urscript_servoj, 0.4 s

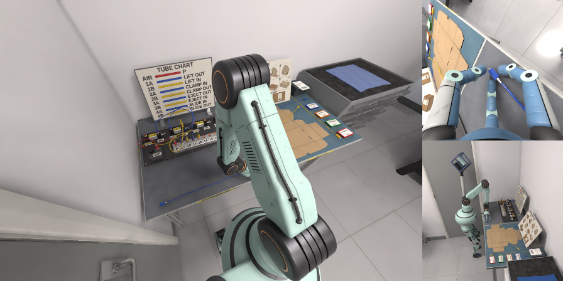R joints -5 44 142 -92 48 13, 265 -161 19, -3 -74 -67, 2 67 -74, 26, tips 0 -21 147, 18 9 146, -19 8 146. Torso joints 315. Base. Head -20 53. Camera 38 185 709, 56 -21 -80, -34 -94 0
servoj([-0.0860, 0.7619, 2.4704, -1.6016, 0.8333, 0.2272])
rq_move(209)
set_thumb([0.000, -0.021, 0.147])
set_index([0.018, 0.009, 0.146])
set_middle([-0.019, 0.008, 0.146])
set_torso([0.315])
set_base([0.000, 0.000, 0.0000])
set_head([-0.3503, 0.9262])

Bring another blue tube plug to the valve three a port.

servoj([-0.0899, 0.7678, 2.4668, -1.5995, 0.8332, 0.2298])
rq_move(251)
set_thumb([0.000, 0.008, 0.132])
set_index([-0.014, -0.008, 0.124])
set_middle([0.015, -0.009, 0.123])
